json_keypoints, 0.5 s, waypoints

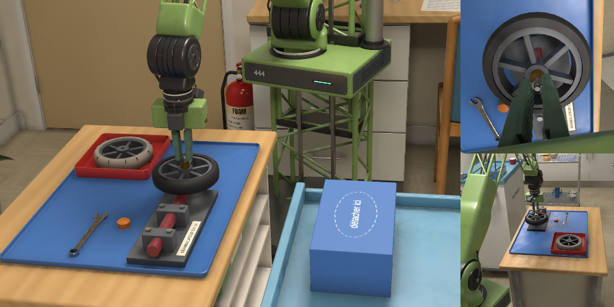R 825 105 852, 0 0 -100, -34 94 0, 12. Base. Camera 2039 1010 1600, -75 -49 -44, -52 85 -6
{"arm": {"points": [824.5, 105.0, 971.9, 830.3, 89.7, 851.9, 819.2, 120.1, 851.9]}, "base": [0.0, 0.0, 0.000]}

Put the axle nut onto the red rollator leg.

{"arm": {"points": [824.6, 105.0, 971.0, 833.1, 82.7, 851.0, 816.5, 127.1, 850.9]}}
